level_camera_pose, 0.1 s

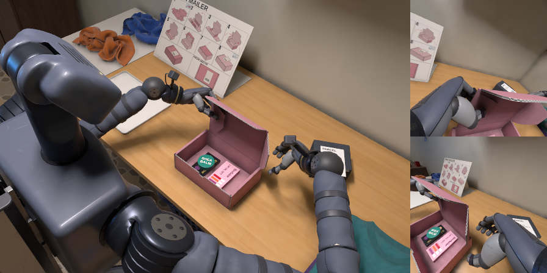R 235 812 669, -51 84 19, 34 0 94, 58, tips 15 10 125, 21 83 125, 4 83 125, -13 84 121, -27 85 109. L 76 802 854, 70 47 -54, -62 4 -78, 2, tips 15 -30 123, 21 -47 124, 3 -47 125, -12 -48 120, -27 -49 108. Base. Camera 1752, 3 73 68, 100 -4 0
R559703417449584519534500594058t500500500i500500500m500500500r500500500l500500500 L519701464570547446438504422002t500500500i500500500m500500500r500500500l500500500 B500500500

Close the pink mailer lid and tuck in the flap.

R559703417449584519535500594057l499500500 L519701464570547447438503422000t500474490i498517491m503513492r500502499
